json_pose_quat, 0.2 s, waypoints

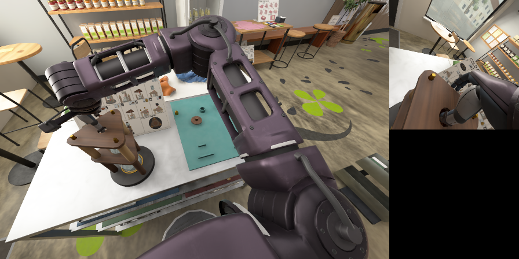R 492 116 1087, 5 0 -100, 88 47 5, 55, tips 13 5 105, 20 73 105, 6 73 105, -8 33 54, -18 32 48. Base. Head -28 52. Camera 118 -36 1396, 55 -29 -78, -46 -89 0
{"arm": {"position": [0.492, 0.116, 1.087], "rotation": [0.021, 0.512, 0.858, 0.014], "gripper": 0.055, "thumb": [0.013, 0.005, 0.105], "index": [0.020, 0.073, 0.105], "middle": [0.006, 0.073, 0.105], "ring": [-0.008, 0.033, 0.054], "little": [-0.018, 0.032, 0.048]}, "base": [0.000, 0.000, 0.000], "head": [-0.481, 0.900]}

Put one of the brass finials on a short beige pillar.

{"arm": {"position": [0.497, 0.114, 1.107], "ring": [-0.008, 0.034, 0.055], "little": [-0.018, 0.032, 0.050]}, "base": [0.000, 0.001, -0.001]}
